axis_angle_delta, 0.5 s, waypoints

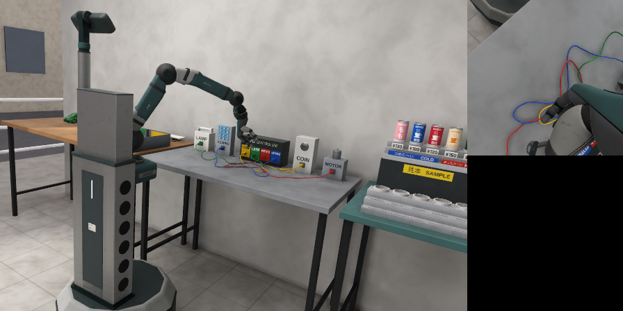R 472 -430 974, 18 -79 -58, 25 61 -75, 21, tips 15 22 124, 15 71 125, 7 43 74. Base. Camera -1111 -1186 1293, 86 47 -22, 49 -86 9

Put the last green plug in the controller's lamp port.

done
